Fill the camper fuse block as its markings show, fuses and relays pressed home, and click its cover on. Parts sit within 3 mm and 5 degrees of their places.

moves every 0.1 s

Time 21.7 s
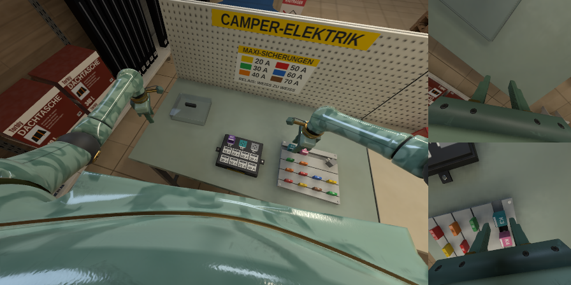C562 R596660326500600500532500595042e617570266 L427651361500600500521500402040e415591290

R496507503
R496507503500499500500
R497506501
R498508500
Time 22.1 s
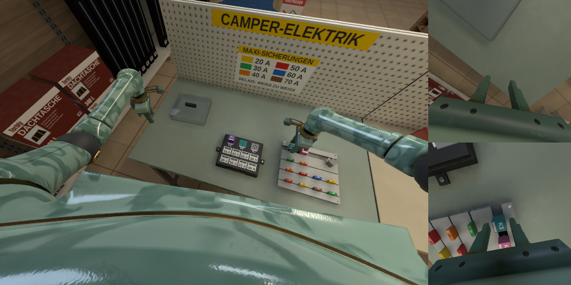C562 R594663327500600500530500595042e615572267 L428651361500600500521500402040e415591290

R500510499e496502503
R500508500
R500504500
R500502499
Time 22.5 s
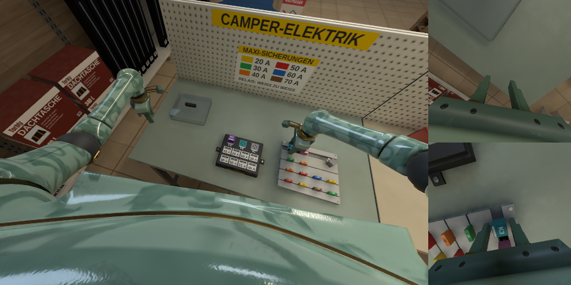C562 R594667327500600500530500595042e613573268 L428651361500600500521500402040e415591290

hold
hold
R500500500500500500460
R500500500500500500460
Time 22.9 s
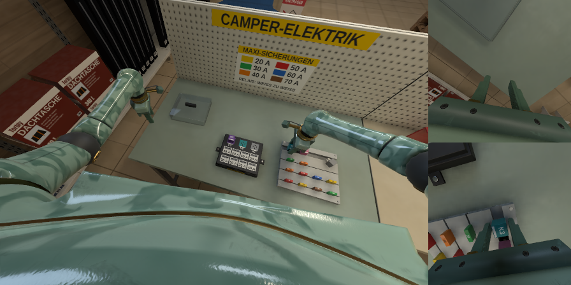C562 R594667327500600500530500595027e613573269 L427651361500600500521500402040e415591290

R500500500500500500473
hold
R500499500
R500494500
R500487499
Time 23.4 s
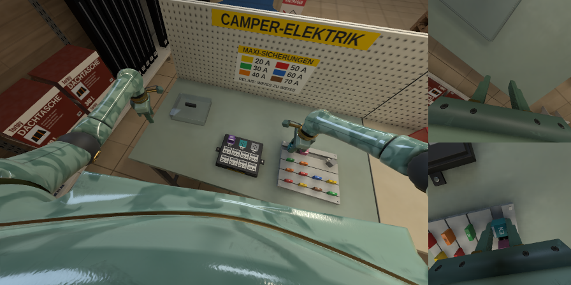C562 R594665327500600500530500595027e614573268 L427651361500600500521500402040e415591290

R498480499
R495474500
R485471502
R473473503
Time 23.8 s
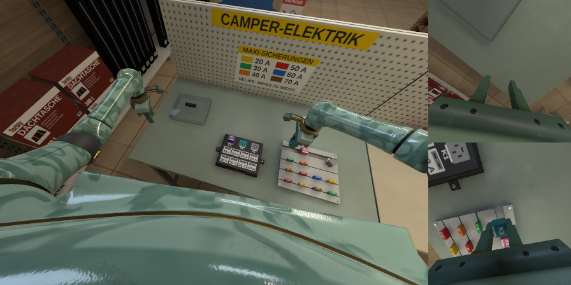C562 R590654328500600500530500595027e617568268 L427651361500600500521500402040e415591290

R459482504
R451491505
R448497505
R447499505
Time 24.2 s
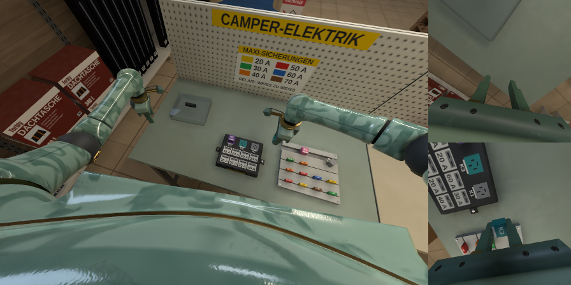C562 R569651330500600500530500595027e611568275 L428651361500600500521500402040e415591290

R447500505
R448500505
R453501505
R458503504e470503515
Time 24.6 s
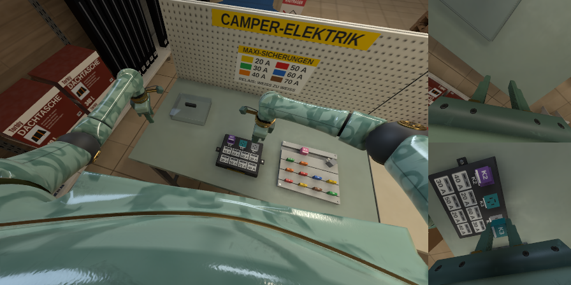C562 R547651332500600500530500595027e597571283 L428651361500600500521500402040e415591290

R467507503
R476511502
R487514500
R495513500
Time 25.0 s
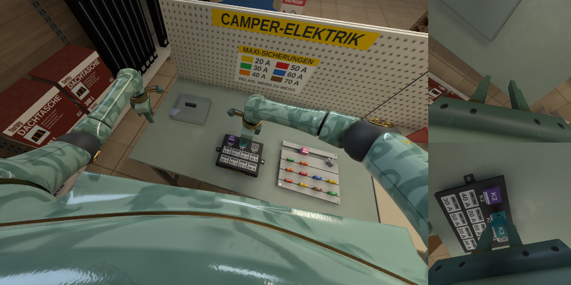C562 R538656333500600500530500595027e587573286 L428651361500600500521500402040e415591290

R499509500
R500506500
hold
hold
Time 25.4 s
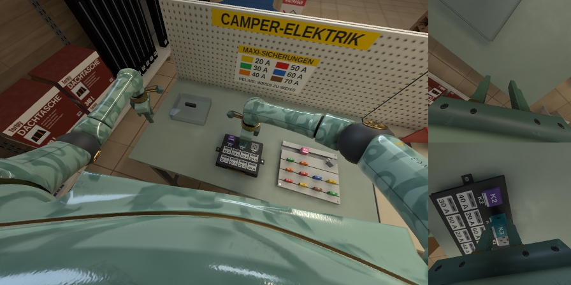C562 R538659333500600500530500595027e585575286 L427651361500600500521500402040e415591290

hold
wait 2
R500502499
R500504499
R500505499
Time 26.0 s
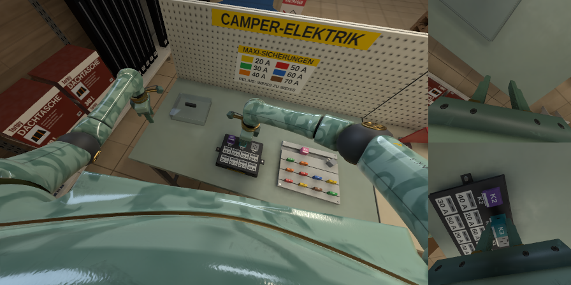C562 R538660333500600500530500595027e585575286 L428651361500600500521500402040e415591290

R500506499
R500507499
R500507499
R500510499
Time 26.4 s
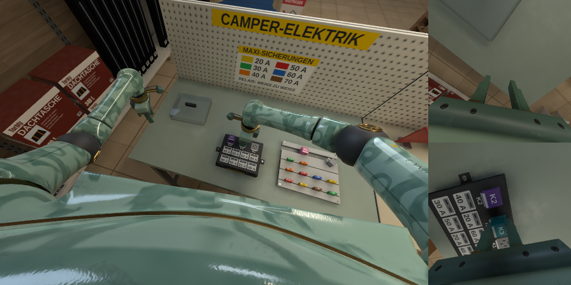C562 R538662333500600500530500595027e584577286 L428651361500600500521500402040e415591291

R500513499
R500515499
R500516499
hold
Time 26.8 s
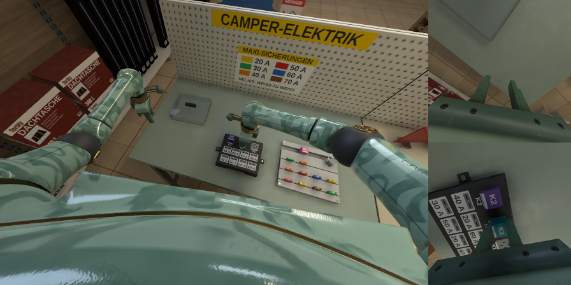C562 R538663334500600500530500595027e582578286 L428651362500600500521500402040e415591291

R500513499
R500508499
R500502499
R500501499
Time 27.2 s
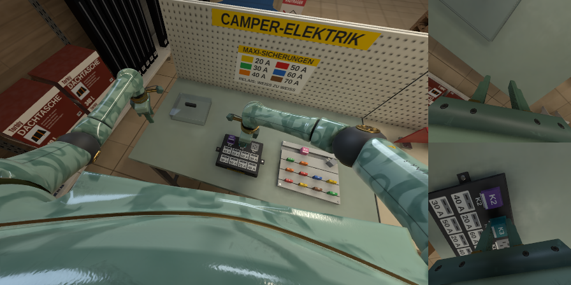C562 R538663333500600500530500595027e583577285 L428651361500600500521500402040e415591290

hold
hold
hold
R500500500500500501515
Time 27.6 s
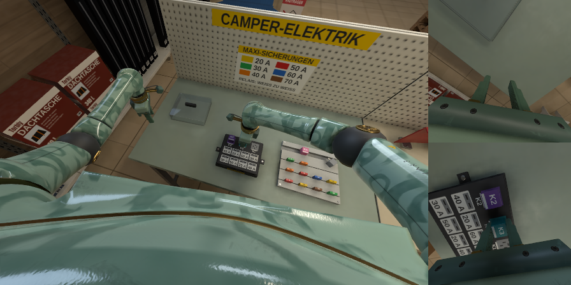C562 R538663333500600500530500595027e583577285 L428651361500600500521500402040e415591290

hold
hold
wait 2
R500499499
R500497499
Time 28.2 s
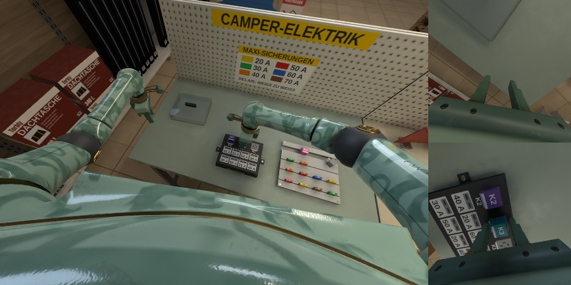C562 R538663333499600500530500595042e583577285 L428651361500600500521500402040e415591290

R500493500500500500503
R500488500
R501480500
R504474499
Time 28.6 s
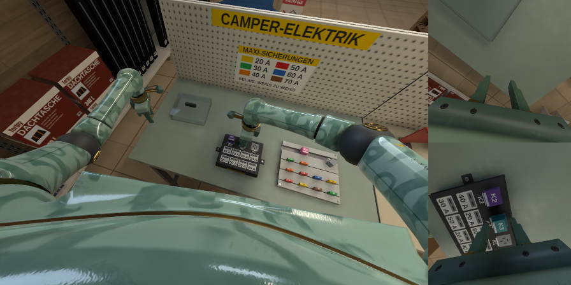C562 R538658333499600500530500595045e586575286 L428651361500600500521500402040e415591290

R516476495500503503500
R531482491501506505500
R542490488503508507500
R547497487503510508500e548493470
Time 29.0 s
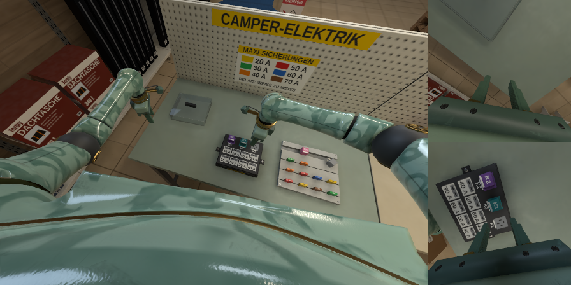C562 R550650330493600503537500593045e602571280 L428651361500600500521500402040e415591290

R549500487503510508500
R549500487504510508500
R548500487504510508500
R549499487504509508500
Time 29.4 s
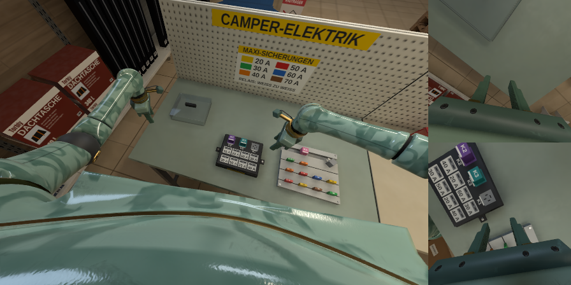C562 R571650324482598511551500586045e620568264 L428651361500600500521500402040e415591290

R549499488505509508500
R549500488505510507500
R550500488505510507500
R549499488506510507500
